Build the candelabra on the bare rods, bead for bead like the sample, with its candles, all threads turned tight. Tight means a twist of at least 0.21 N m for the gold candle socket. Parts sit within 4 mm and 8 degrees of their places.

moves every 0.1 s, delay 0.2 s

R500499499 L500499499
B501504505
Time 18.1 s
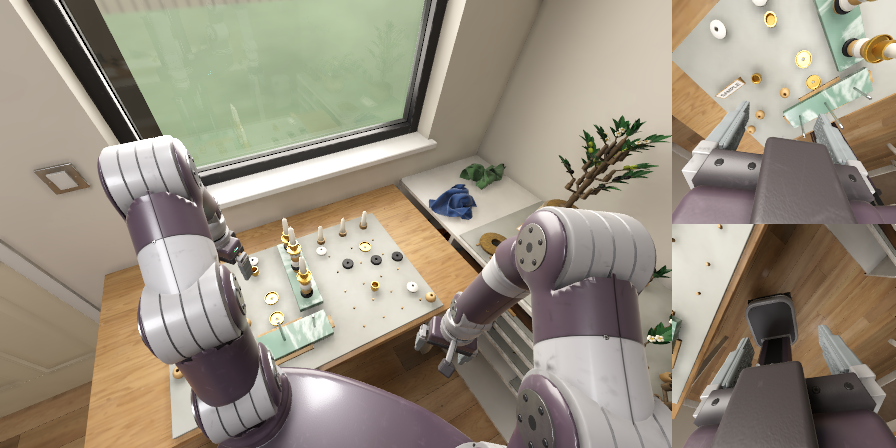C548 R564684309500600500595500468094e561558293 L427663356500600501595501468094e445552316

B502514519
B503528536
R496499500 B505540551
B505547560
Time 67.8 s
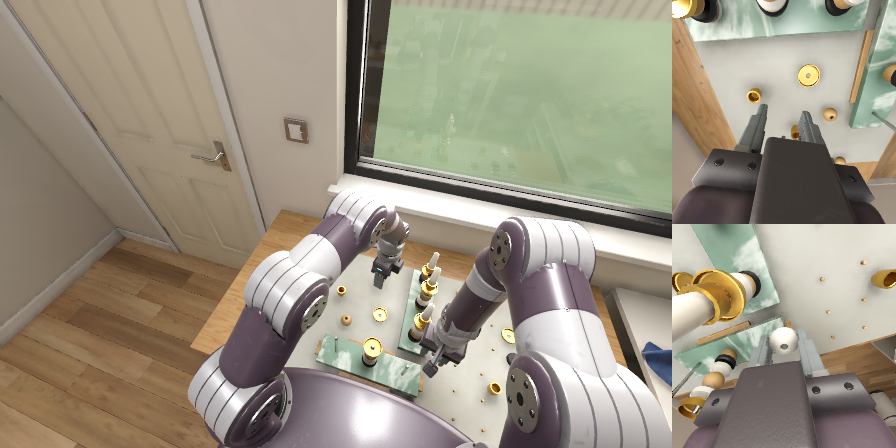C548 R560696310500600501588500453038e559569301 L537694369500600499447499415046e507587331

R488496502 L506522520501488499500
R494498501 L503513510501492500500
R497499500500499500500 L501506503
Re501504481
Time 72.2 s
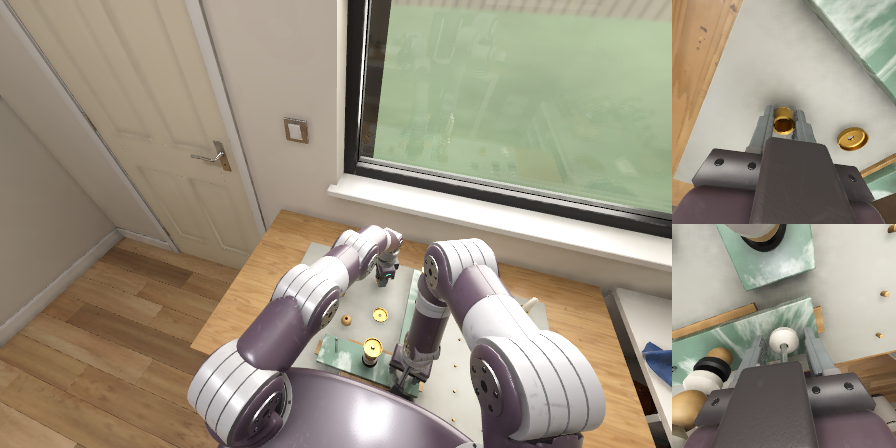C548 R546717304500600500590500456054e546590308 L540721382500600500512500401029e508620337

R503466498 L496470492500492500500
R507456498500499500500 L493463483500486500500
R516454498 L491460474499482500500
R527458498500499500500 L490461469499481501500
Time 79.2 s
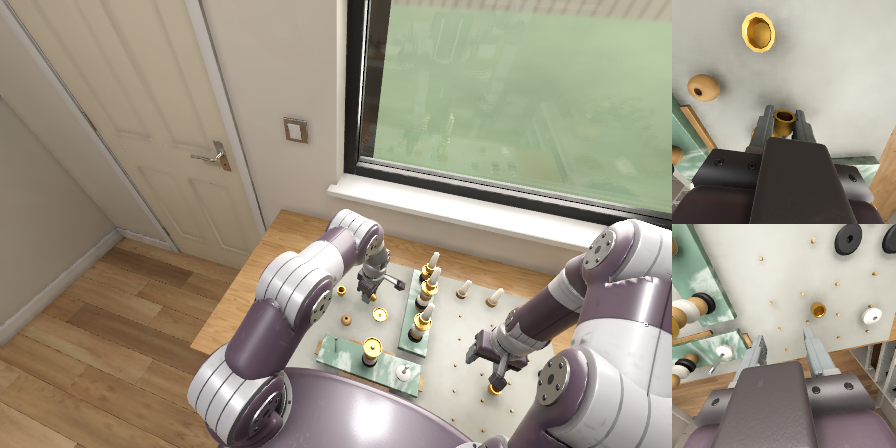C548 R592692304500600500592500461054e585565293 L528719365500600500561501579029e506603335

L499506499
hold
hold
hold
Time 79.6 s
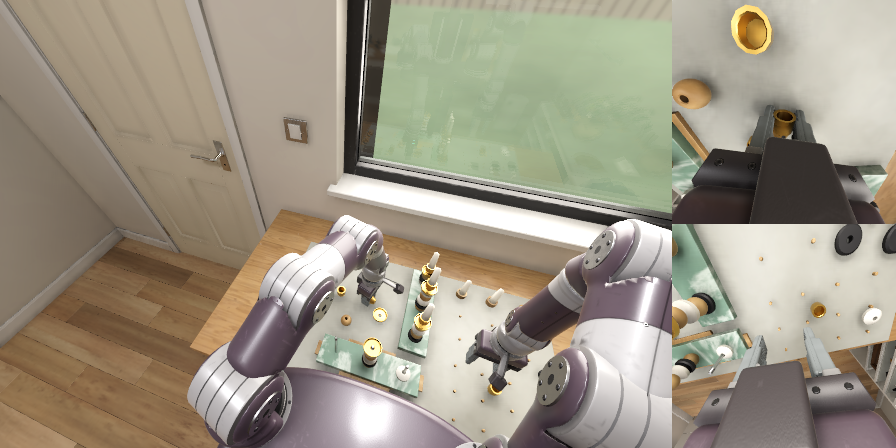C548 R592692304500600500592500461054e585565293 L528723365500600500561500579029e506607335

L499499500500500499515
hold
hold
hold
hold
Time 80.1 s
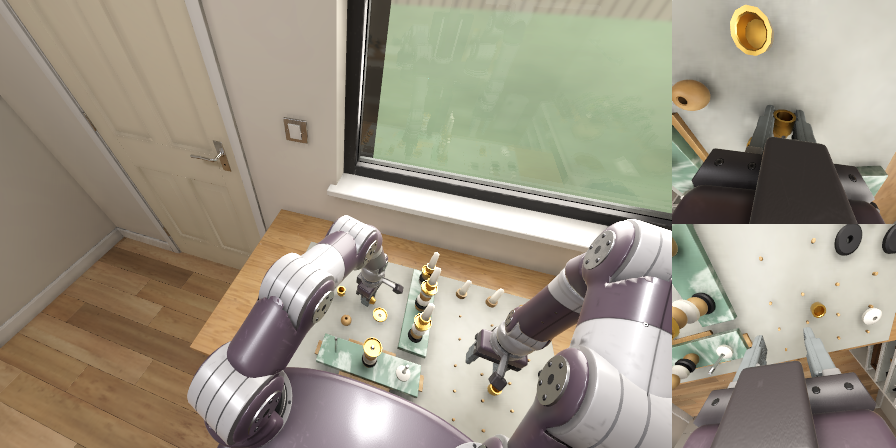C548 R592692304500600500592500461054e585566293 L528723365501600500561500579029e506607335

hold
L499492499
L499479499
L500473498498500498500
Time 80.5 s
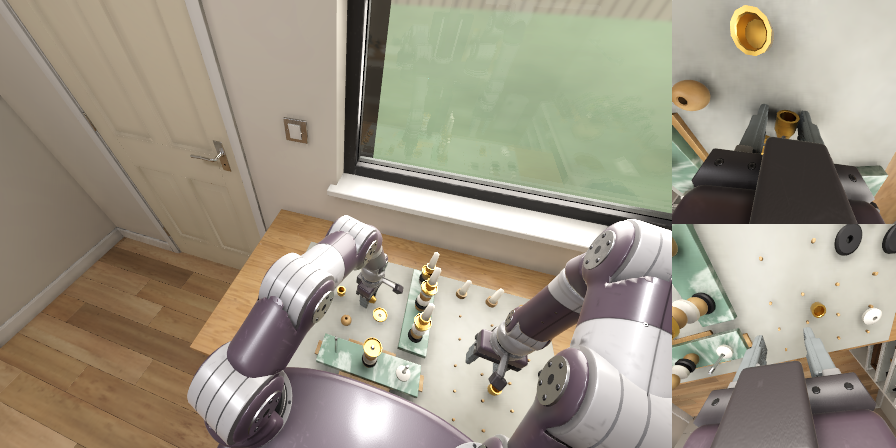C548 R592692304500600500592500461054e585565293 L528723365501600500561500579044e506607335

L501475498495499494500
L502481498492499490500
L502487497490500487500
L503490497489500485500
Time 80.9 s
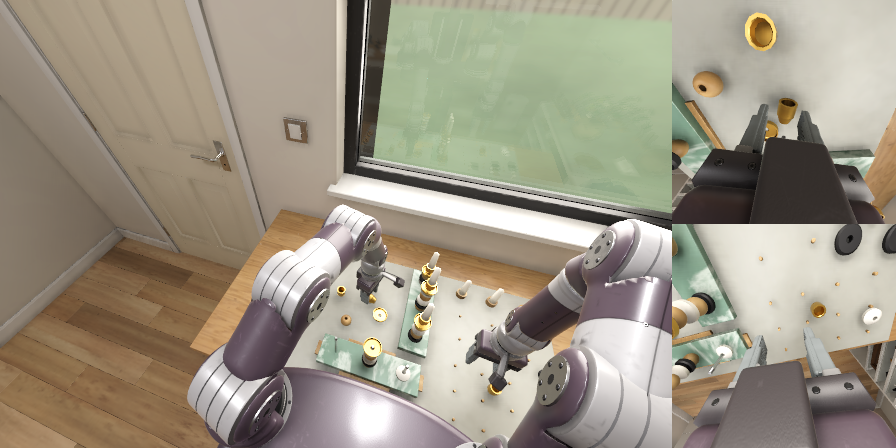C548 R592692304500600500592500461054e585565293 L528714365505600497560500580044e504598335

L502491498488500484500
L501492498488500484500
L500495499489500485500
L500498500490500487500
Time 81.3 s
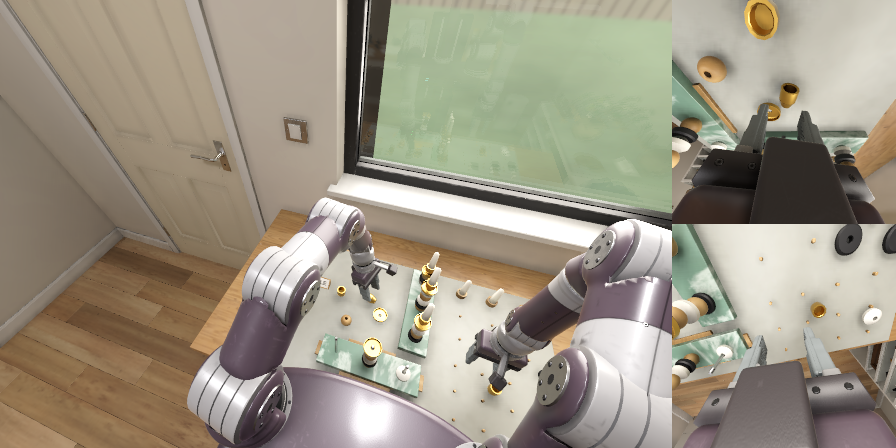C548 R592692304500600500592500461054e585566293 L529709364525595481560500580044e496598339

L500499500492500489500
L500499499495500493500
hold
hold
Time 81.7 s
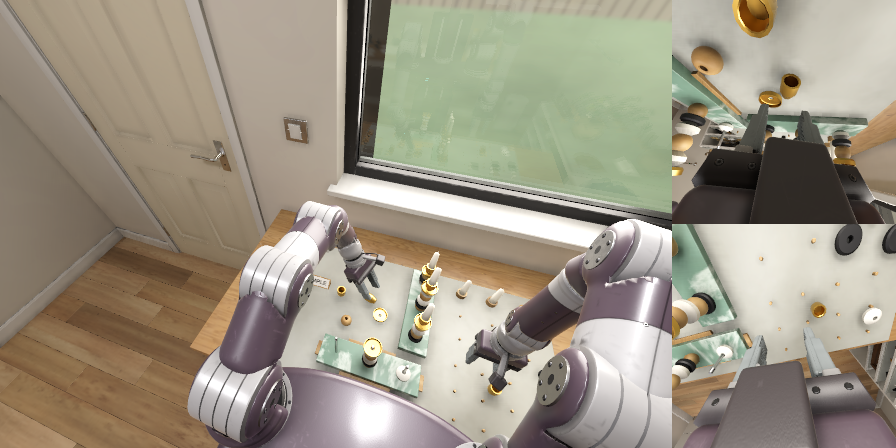C548 R592692304500600500592500461054e585565293 L530708364543584467561500579044e489605343

hold
hold
hold
L501510500
L502521500
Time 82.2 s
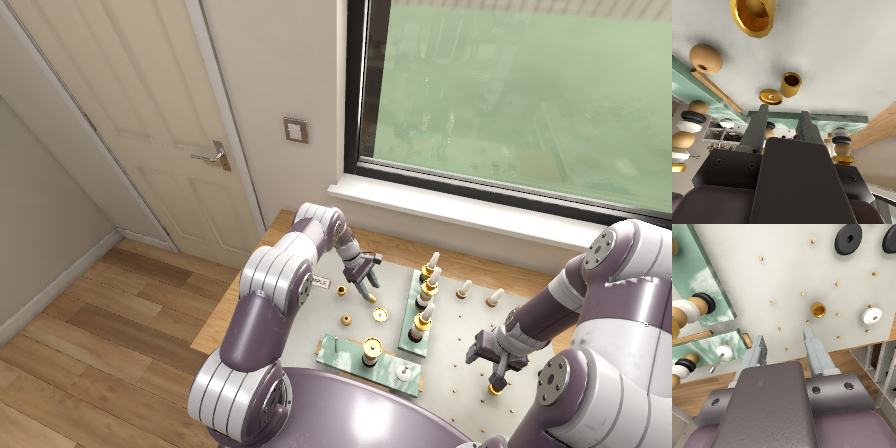C548 R592692304500600500592500461054e585565293 L530708364545583466561500579044e489606344

L502525499
L501524499
L499519499
L499512499500500499460
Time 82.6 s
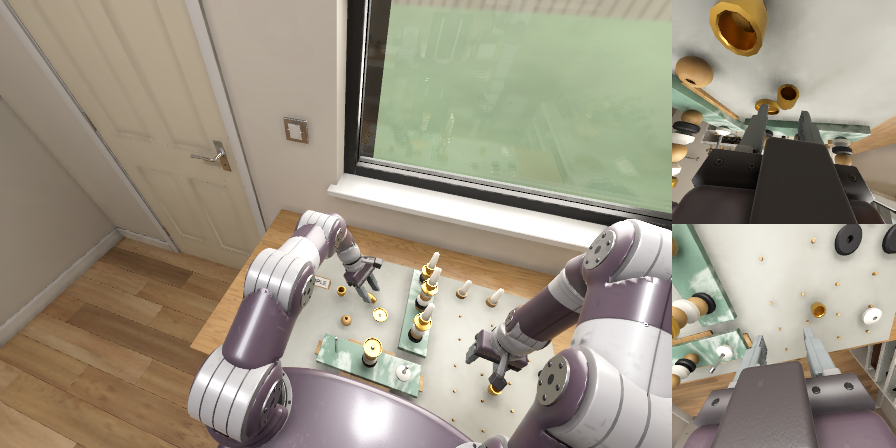C548 R592692304500600500592500461054e585565293 L530715364545583465561500579044e489613344

L499505499500500499460
L499501500501500500464
hold
L499499499
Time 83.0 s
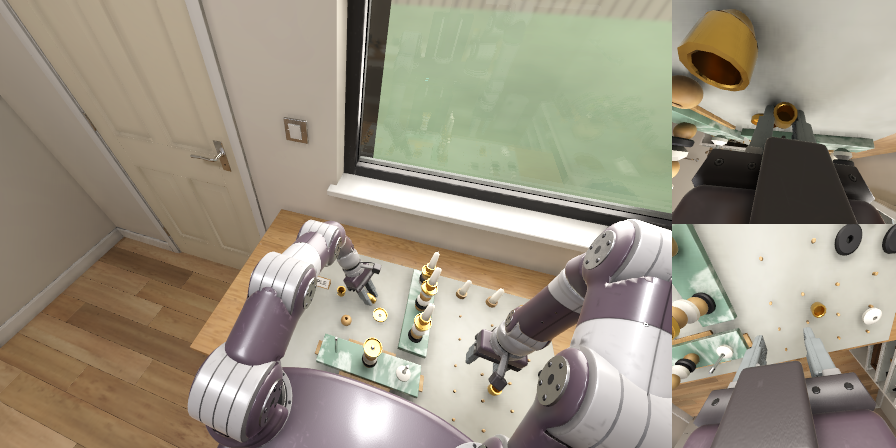C548 R592692304500600500592500461054e585565293 L531721364545582465561500579029e489619345

L499489499501501502500
L498480500504503505500
L497483501511510513500
L495491503519516521500
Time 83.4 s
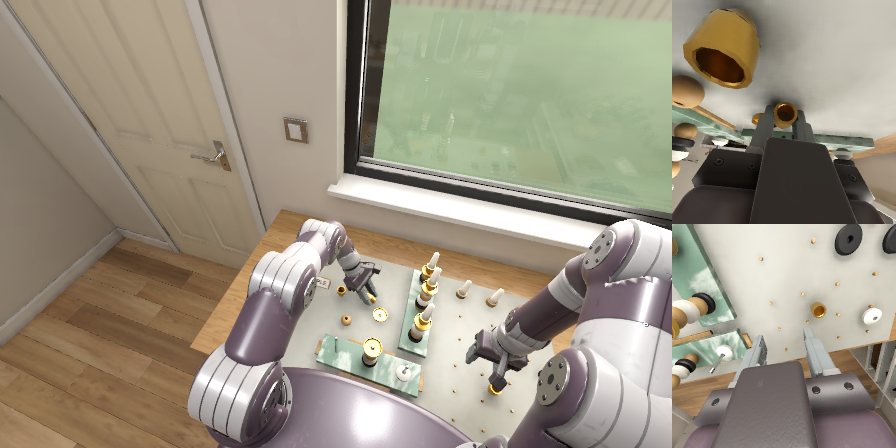C548 R592692304500600500592500461054e585565293 L530720364544583466561500579029e490617344

L497495506525519524500
L500497509527519524500
L502498511529519522500
Re500500501 L503497511531520519500e526500467
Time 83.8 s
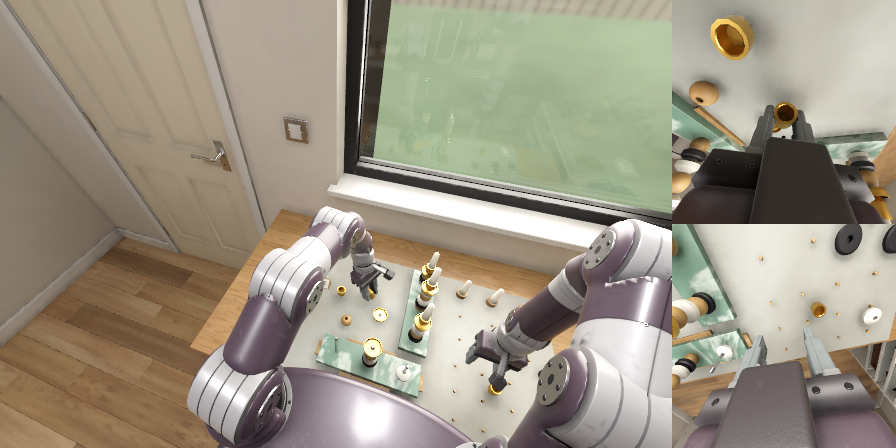C548 R592692304500600500592500461054e585565293 L529715366515598484576499565029e500604339

Re500500502 L505497511532520516500e516513459
L506497512533520514500
L507496512534520511500
L508495511534519508500
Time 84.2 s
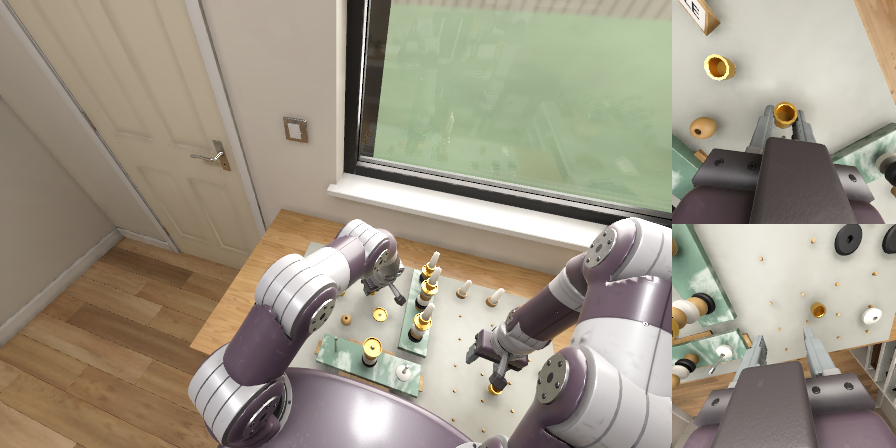C548 R592691304500600500592500461054e585565293 L530714371487595528591501540029e510603325

L508495509529516505500
L506496506522512503500
L502497503512506501500
L500498500505502500500
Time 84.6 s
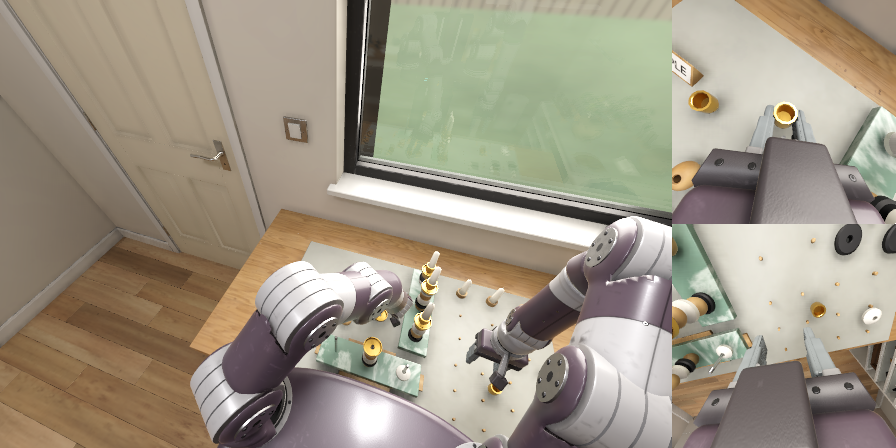C548 R592691304500600500592500461054e585565294 L534713376489570571599500515029e510615311

hold
hold
hold
hold
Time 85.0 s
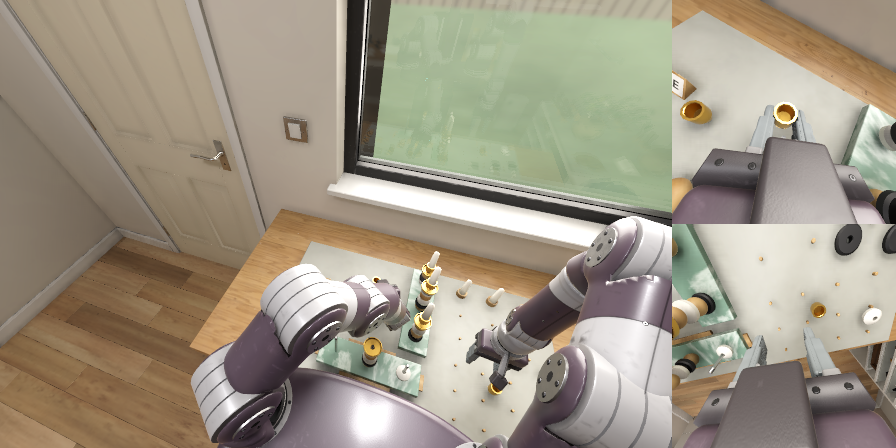C548 R592691304500600500592500461054e585565293 L535712376493561579600500509029e509619308

L499499500
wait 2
L499506500
L498513500
L498515500
L499512500
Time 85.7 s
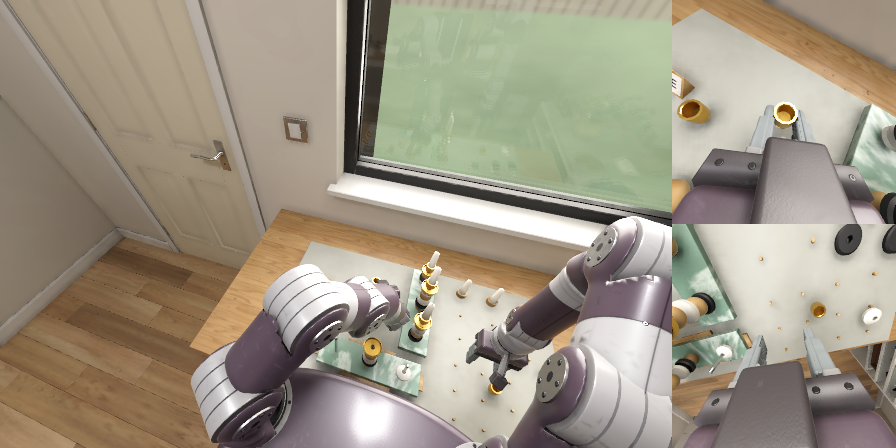C548 R592691304500600500592500461054e585565294 L535714377492561579600500510029e509620308

L499509499
L499505499
L499502499
hold
